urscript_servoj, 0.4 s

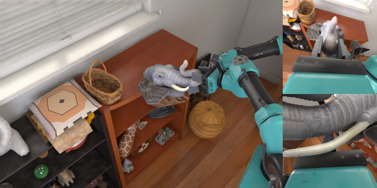R joints -18 9 113 91 23 72, 529 -28 456, 62 74 -26, 72 -67 -19, 0. L joints -47 9 102 96 -46 81, 500 -19 580, 95 -7 -31, -8 -100 -1, 39. Camera 238 685 1257, 42 -52 -74, -80 -60 -4
servoj([-0.3136, 0.1651, 1.9804, 1.5864, 0.3956, 1.2519]) # right
rq_move(255) # right
servoj([-0.8243, 0.1616, 1.7761, 1.6683, -0.8089, 1.4054]) # left
rq_move(148) # left

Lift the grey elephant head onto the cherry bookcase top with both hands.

servoj([-0.2580, 0.3146, 1.7524, 1.4824, 0.4032, 1.3555]) # right
rq_move(254) # right
servoj([-0.6835, 0.3016, 1.5954, 1.7127, -0.6325, 1.2892]) # left
rq_move(175) # left
